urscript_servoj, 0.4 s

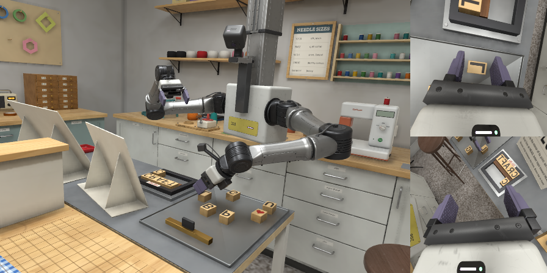R joints 77 32 -48 113 -83 76 2, 471 -36 307, 11 77 -63, 98 -20 -8, 94. L joints 79 64 -89 94 -59 52 -58, 556 302 53, 19 -66 -72, -96 -28 0, 53. Torso joints 271. Base. Camera 1122 1004 409, -61 -77 -20, -79 61 6
servoj([1.3526, 0.5642, -0.8296, 1.9666, -1.4448, 1.3273, 0.0419]) # right
rq_move(0) # right
servoj([1.3730, 1.1087, -1.5549, 1.6432, -1.0364, 0.9127, -1.0111]) # left
rq_move(112) # left
set_torso([0.271])
set_base([0.000, 0.000, 0.0000])

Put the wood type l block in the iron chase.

servoj([1.3528, 1.1001, -1.5581, 1.6330, -1.0413, 0.8996, -1.0225]) # left
rq_move(174) # left
set_base([0.000, 0.000, 0.0002])
